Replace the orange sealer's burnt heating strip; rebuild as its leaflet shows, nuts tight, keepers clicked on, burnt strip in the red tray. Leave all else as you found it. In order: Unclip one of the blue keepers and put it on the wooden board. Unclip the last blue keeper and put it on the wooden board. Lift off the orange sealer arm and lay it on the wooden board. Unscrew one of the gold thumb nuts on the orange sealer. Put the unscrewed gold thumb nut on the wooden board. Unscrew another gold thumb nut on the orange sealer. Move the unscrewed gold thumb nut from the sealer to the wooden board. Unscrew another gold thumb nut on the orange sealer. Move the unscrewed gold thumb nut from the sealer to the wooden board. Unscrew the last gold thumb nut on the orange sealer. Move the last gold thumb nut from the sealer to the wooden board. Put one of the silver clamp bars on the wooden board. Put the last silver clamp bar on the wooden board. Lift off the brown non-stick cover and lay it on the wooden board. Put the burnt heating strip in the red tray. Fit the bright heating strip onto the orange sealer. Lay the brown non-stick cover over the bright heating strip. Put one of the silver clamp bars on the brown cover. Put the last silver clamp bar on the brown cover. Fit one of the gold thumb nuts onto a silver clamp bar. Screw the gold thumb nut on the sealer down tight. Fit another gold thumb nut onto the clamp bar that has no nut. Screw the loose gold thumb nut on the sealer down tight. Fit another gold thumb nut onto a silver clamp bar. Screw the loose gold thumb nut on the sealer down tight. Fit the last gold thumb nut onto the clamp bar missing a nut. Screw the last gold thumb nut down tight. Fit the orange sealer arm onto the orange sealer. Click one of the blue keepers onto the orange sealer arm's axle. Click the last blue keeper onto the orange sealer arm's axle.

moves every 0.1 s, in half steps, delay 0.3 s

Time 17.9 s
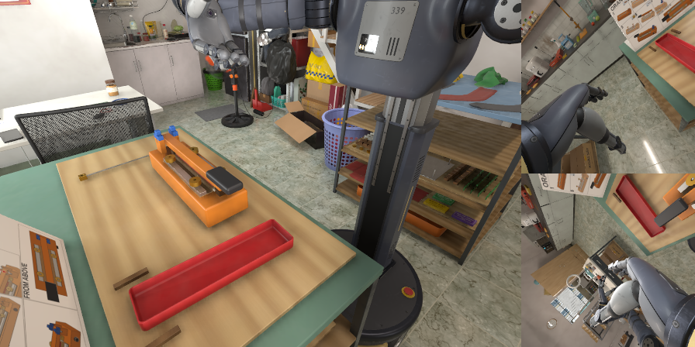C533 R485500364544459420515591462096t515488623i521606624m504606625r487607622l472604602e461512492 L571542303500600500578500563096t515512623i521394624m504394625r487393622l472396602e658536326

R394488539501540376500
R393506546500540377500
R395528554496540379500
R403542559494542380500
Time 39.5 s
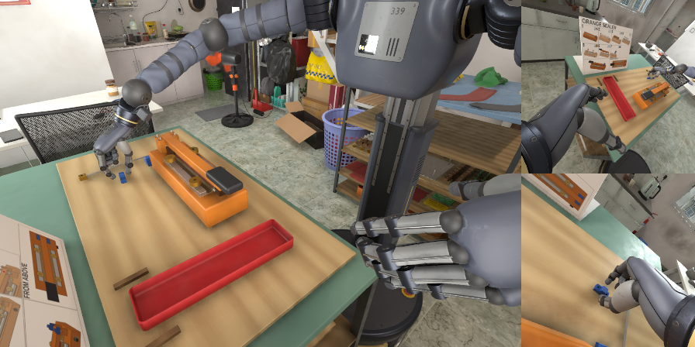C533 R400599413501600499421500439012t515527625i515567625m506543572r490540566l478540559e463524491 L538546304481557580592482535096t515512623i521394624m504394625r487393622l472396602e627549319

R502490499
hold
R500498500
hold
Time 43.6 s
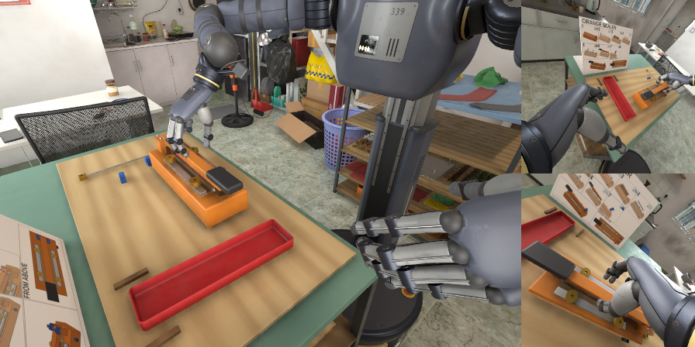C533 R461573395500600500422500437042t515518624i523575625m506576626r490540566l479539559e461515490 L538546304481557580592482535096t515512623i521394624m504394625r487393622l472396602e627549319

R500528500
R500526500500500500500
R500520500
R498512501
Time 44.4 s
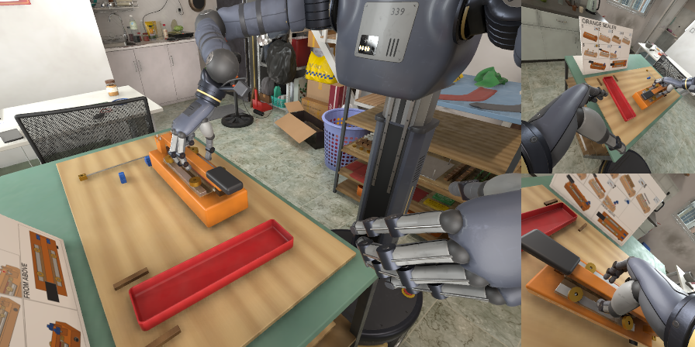C533 R461581395500600500422500438042t515518624i523575625m506576626r490540566l479539559e461519489 L538546304481557580592482535096t515512623i521394624m504394625r487393622l472396602e627549319

Rt500504500i500496500m500495499
Rt500505500m500494499
Ri500495500m500494500
Rt500504500i500495500m500495500
Rt500504500i500496500m500495500
Ri500495500m500495500
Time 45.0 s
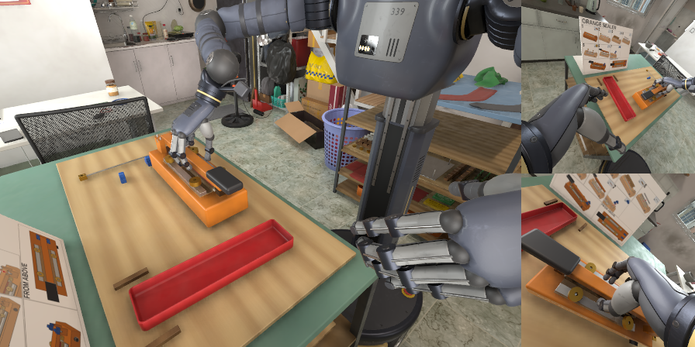C533 R460581395500600500422500438034t515522624i523572625m506571625r490540566l479539559e461519489 L538546304481557580592482535096t515512623i521394624m504394625r487393622l472396602e627549319

Rt500504500i500495500m500500499
Rt500504500i500495500m500501500
Rt500503499i500499499m500497499
Rt501510497i499495498m500493498r500500498l500500498
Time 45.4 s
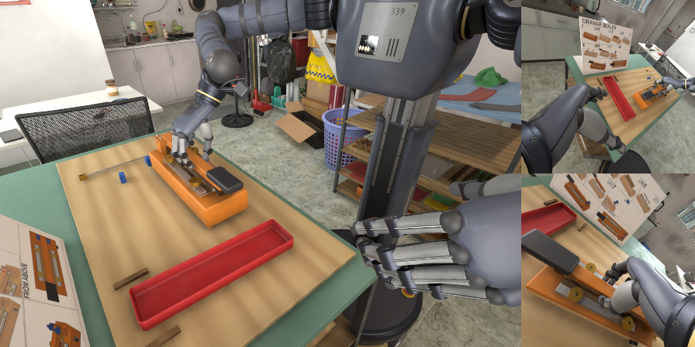C533 R460581395500600500422500438025t515526624i524566625m506566626r490540566l479539559e461519489 L538546304481557580592482535096t515512623i521394624m504394625r487393622l472396602e627549319

Rt501517495i499491497m500490497r500500497
Rt502519494i499490497m499490496r500500497l500500497
Rm499490497r500500497
R501496502r500500497l501501498
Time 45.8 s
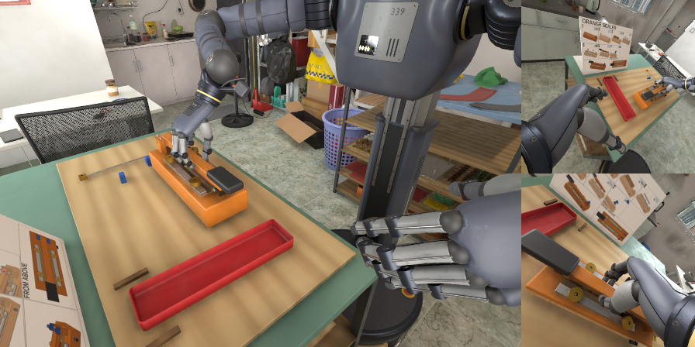C533 R460581395500600500422500438023t515528624i524566625m506566625r490540565l479539558e461519489 L538546304481557580592482535096t515512623i521394624m504394625r487393622l472396602e627549319

R501492502r500500497l501501498
R500484500m500490496r500500497l500501498e498486501
R500476500
R502470499r500501497l500500498
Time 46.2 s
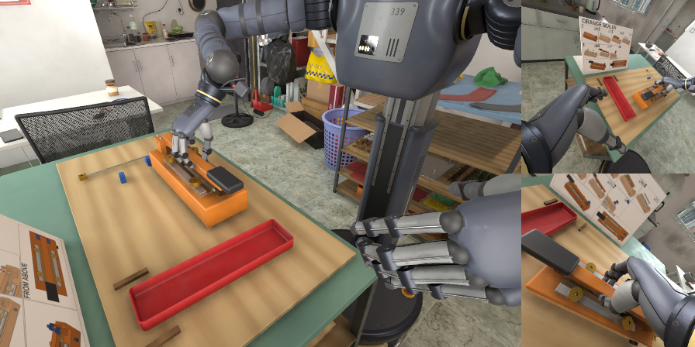C533 R461581395500600501422500438022t515528624i524565625m506565625r490540561l479540555e461519489 L538546304481557580592482535096t515512623i521394624m504394625r487393622l472396602e627549319

R502466499
R500470500l500501498
R501480502
R500490500r499501499
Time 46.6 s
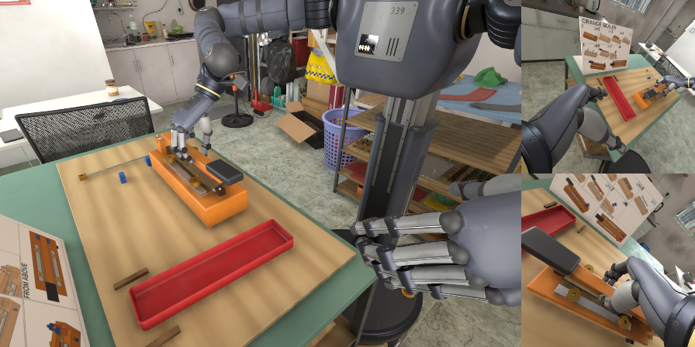C533 R461576395500600500422500437022t515528624i524565625m507565625r490540558l479540553e461516489 L538546304481557580592482535096t515512623i521394624m504394625r487393622l472396602e627549319

hold
hold
Rr500502499
hold
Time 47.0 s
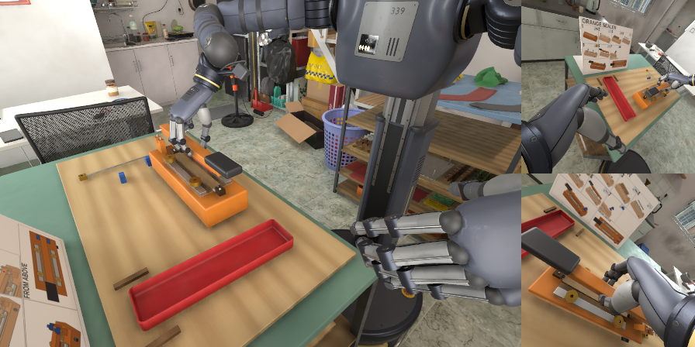C533 R460573395500600500422500438022t516528624i524565625m507565625r490541557l478541551e461515489 L538546304481557580592482535096t515512623i521394624m504394625r487393622l472396602e627549319

hold
R495492498
R485488494
R464480483
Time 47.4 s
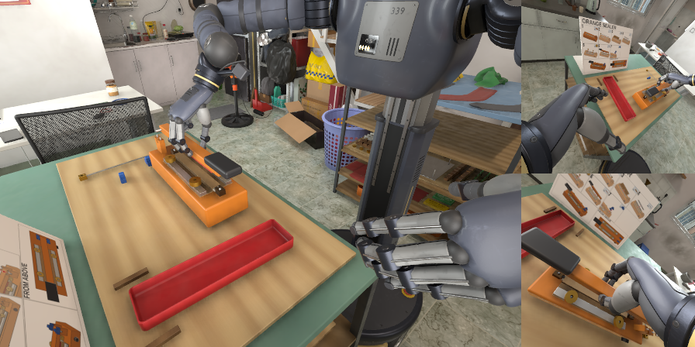C533 R460573395500600500422500438022t516528624i524565625m507565625r490543556l478541551e461515489 L538546304481557580592482535096t515512623i521394624m504394625r487393622l472396602e627549319

R442476472
R421484463e495486471
R408494456501500502500
R401498456
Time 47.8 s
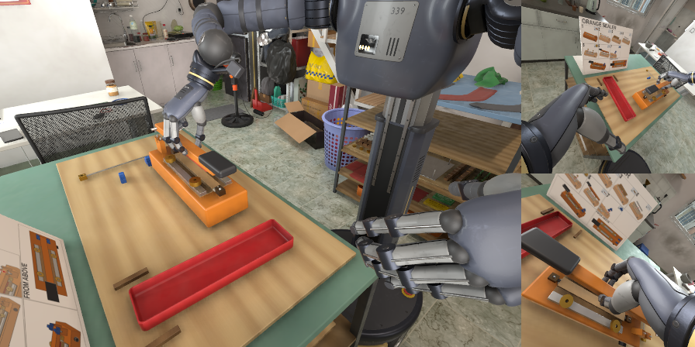C533 R454570392500600500422500438022t516528624i524565625m507565625r490543556l478541551e461514487 L538546304481557580592482535096t515512623i521394624m504394625r487393622l472396602e627549319

R404504457
R413530461
R425560466499498503500e504526444
R435580472e507534446
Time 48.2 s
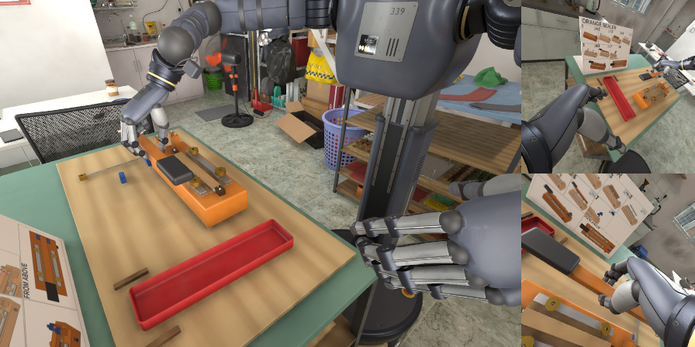C533 R434569383500600501422501438022t516528624i524565625m507565625r490543556l478541551e460513477 L538546304481557580592482535096t515512623i521394624m504394625r487393622l472396602e627549319

R446586475501500502500e512540441
R456580481e514540447
R466566484499500503500
R479548491
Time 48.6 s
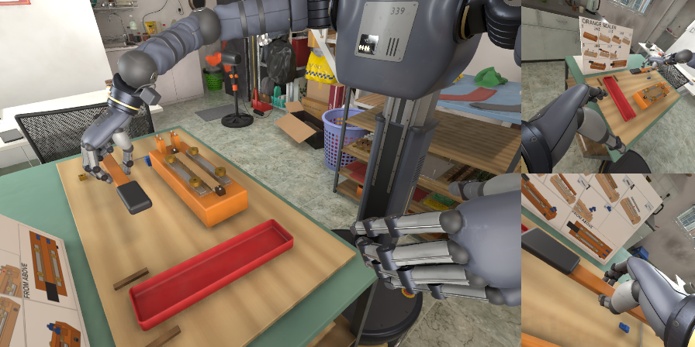C533 R417583376500600502422501437022t516528624i524565625m507565625r490543556l478541551e462520464 L538546304481557580592482535096t515512623i521394624m504394625r487393622l472396602e627549319

R491532496
R499520498
R503510501
R501502502
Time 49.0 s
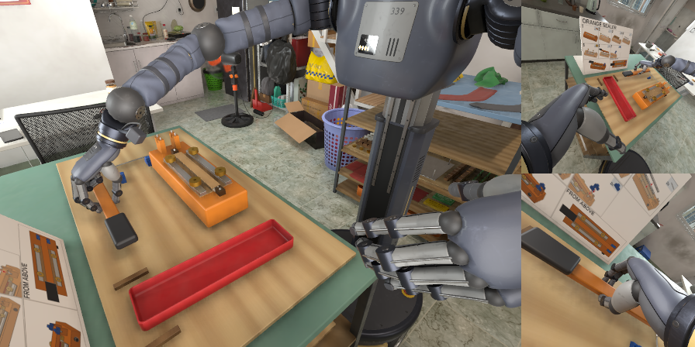C533 R411596372499600502422501437022t516528624i524565625m507565625r490543556l478541551e464527457 L538546304481557580592482535096t515512623i521394624m504394625r487393622l472396602e627549319

hold
hold
hold
R500500500t500509498i499495499m500495498
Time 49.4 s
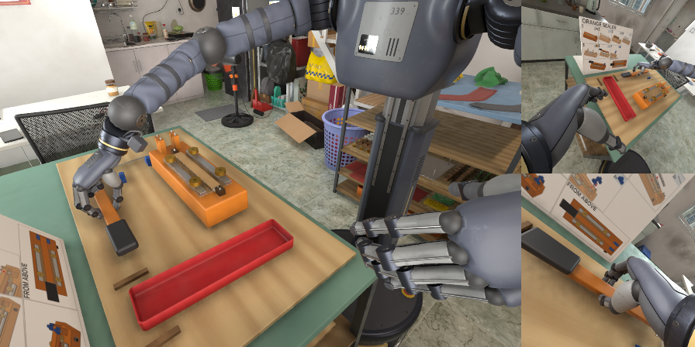C533 R411599372499600502422500437022t516528624i524565625m507565625r490543556l478541551e465528457 L538546304481557580592482535096t515512623i521394624m504394625r487393622l472396602e627549319

Rt501500500i500499500m500499500
Rt500499500i500502500m500502500
Rt500498500i500503500m500503500
Rt500497500i500504500m500504500
Rt500494500i500506500m500507500r500499502l500499502
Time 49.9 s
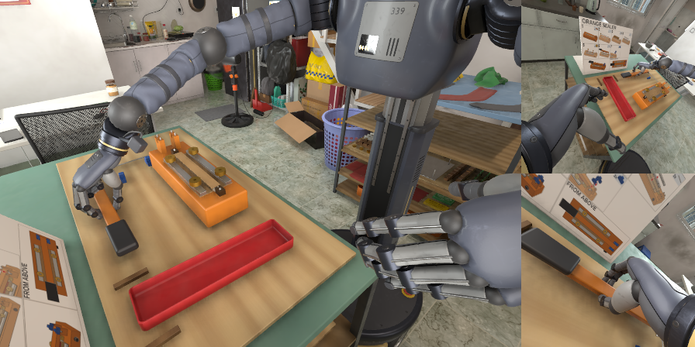C533 R411599372499600502422500437024t516526624i524565625m507565626r490543556l478541551e465528456 L538546304481557580592482535096t515512623i521394624m504394625r487393622l472396602e627549319

Rr500497503l500499504
R501500502r500499505l500499503
Rt499499500i500502500r500499503l501499505
Rl501499504
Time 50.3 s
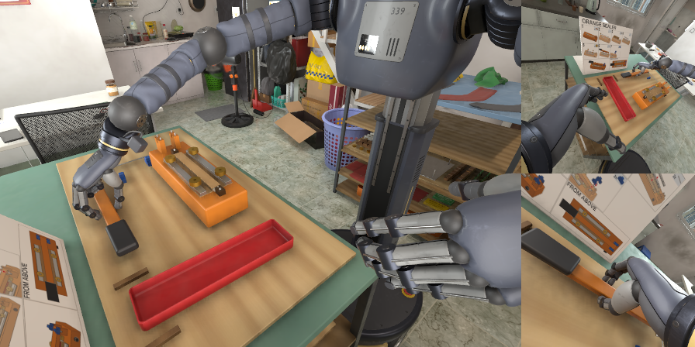C533 R411599372499600502422500437034t516522624i524571625m507572625r490542557l478541552e465528456 L538546304481557580592482535096t515512623i521394624m504394625r487393622l472396602e627549319

Rr500500502l501499504
R500500500r500500502l500500502
R500496500r500500502
R500490500r500500502
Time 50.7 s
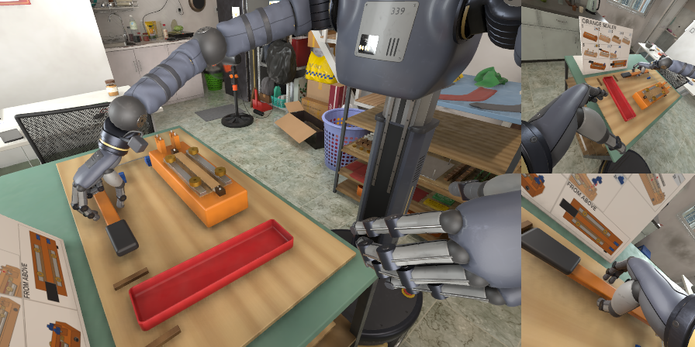C533 R411599372499600502422500437039t515520624i524574625m507574625r490541561l479539558e465528457 L538546304481557580592482535096t515512623i521394624m504394625r487393622l472396602e627549319

R505476504500506500500r500500502
R511460512500514500500r500500502
R523448526500530500500
R540442544499552498500e484464538
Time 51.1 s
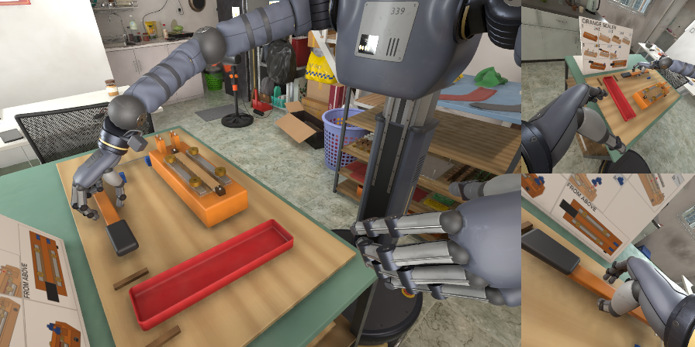C533 R411597373499600502422500437039t515520624i524574625m507574625r490541564l478539559e464527458 L538546304481557580592482535096t515512623i521394624m504394625r487393622l472396602e627549319

R551442557499570498500e489466538
R557446563500578500500e493474524
R561462567502582499500e497486511
R565480570501584497500e499498503
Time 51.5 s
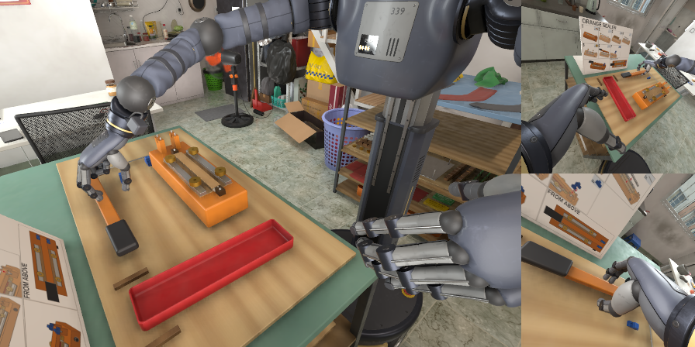C533 R417586380500600501407500464039t515520624i524574625m507574625r490541565l478539559e461520466 L538546304481557580592482535096t515512623i521394624m504394625r487393622l472396602e627549319

R566492571501586497500e502510499
R566498571502586499500e502512492
R565500570502586499500e500494496
R565498570501586497500e497474495
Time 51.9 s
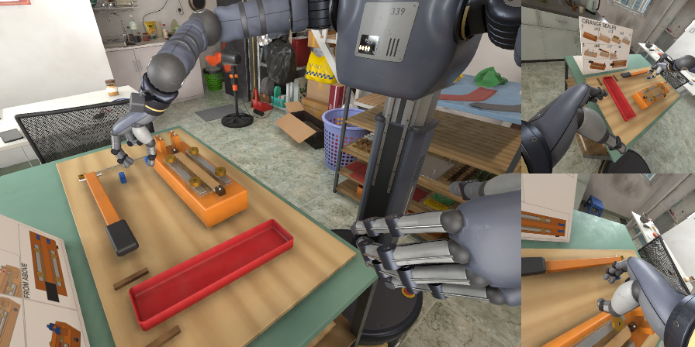C533 R431578395500600500403500526039t515520624i524574625m507574625r490541565l478539559e461519469 L538546304481557580592482535096t515512623i521394624m504394625r487393622l472396602e627549319

R560498565502580499500e496460500
R554500557502568499500e496464502
R539500543503552496500e497468504
R522498524503530496500e499478498
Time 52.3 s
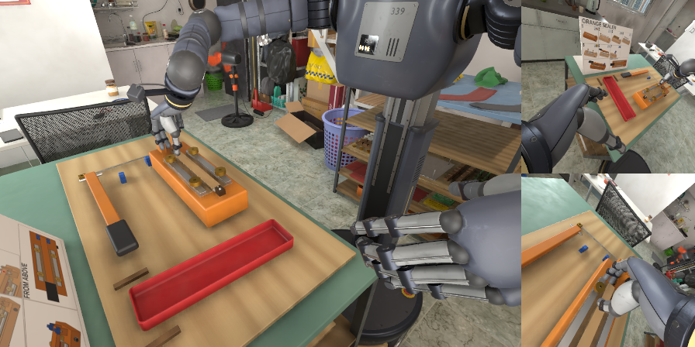C533 R445578410499600499438501579039t515520624i524574625m507574625r490541565l478539559e460514469 L538546304481557580592482535096t515512623i521394624m504394625r487393622l472396602e627549319

R510500510501514497500e500492500
hold
hold
hold
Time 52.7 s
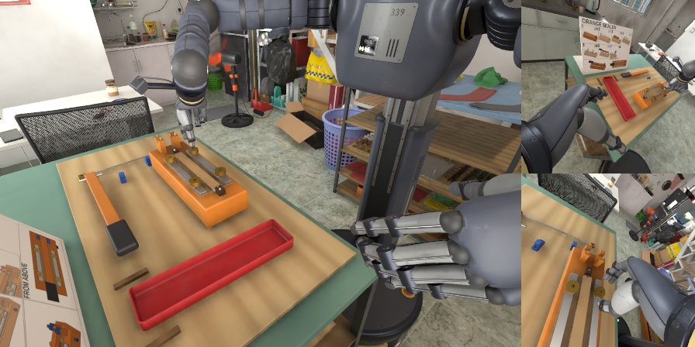C533 R452577418499600500467500594039t515520624i524574625m507574625r490541565l478539559e460510470 L538546304481557580592482535096t515512623i521394624m504394625r487393622l472396602e627548319

hold
hold
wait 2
Rt500501500m499499500
Rt501506499i499497500m499496499
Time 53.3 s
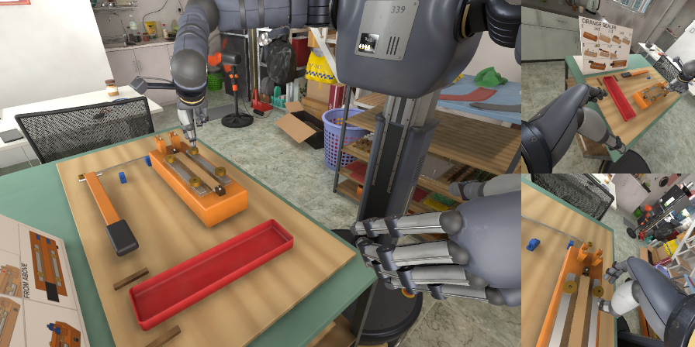C533 R453578418500600500468500595039t515520624i524574625m507574625r490541565l478539559e460510470 L538546304481557580592482535096t515512623i521394624m504394625r487393622l472396602e627548319

Rt500503500i500497500m500496500
Rt500504500i500498500m500498500
Rt501510498i500495499m500495498r500500498l501500498
Rt500501500i500499500m500499500r500499501l501500500
R500502500t500506499i499496499m500496499r500500499l500500499
R500506500t499495501i500501500m500502501r500500502l500500501e500494496
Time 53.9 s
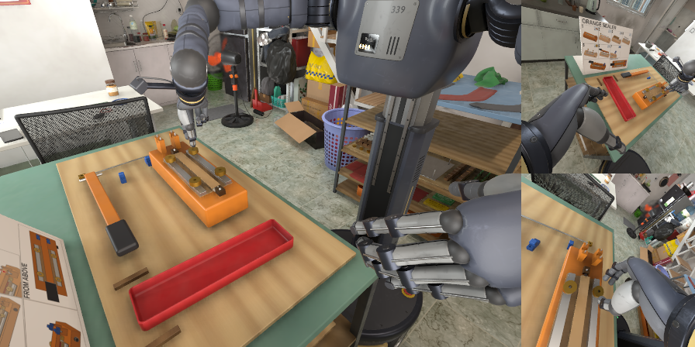C533 R453578418500600500468500595028t515527624i524570625m506569625r490541565l479539559e460510470 L538546304481557580592482535096t515512623i521394624m504394625r487393622l472396602e627548319

R500512500i500501501r500500501e500490496
R500518500e501494493
R500522500e501496488
R498524501e501500493
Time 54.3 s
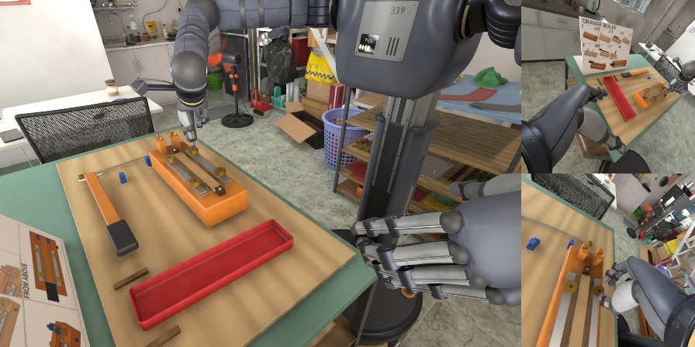C533 R453579418500600500468500595027t515526624i523569625m506569625r490540566l479539559e460509469 L538546304481557580592482535096t515512623i521394624m504394625r487393622l472396602e627549319

R498520501500502500500e501498493
R500512500e501492493
R500506500e501496493
Re500498500
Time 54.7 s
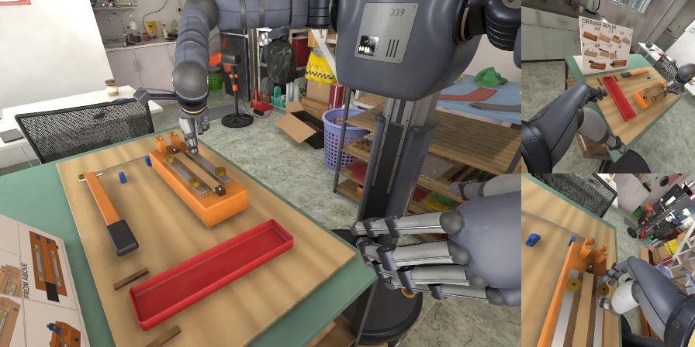C533 R452584418500600500468500595030t515525624i524570626m506570625r490540566l479539559e460508467 L538546304481557580592482535096t515512623i521394624m504394625r487393622l472396602e626549318

hold
hold
Rt500503500i500495499m500496500
R501500502500498500500t500504500i500494499
R500500500500496500500i500495500m500495500
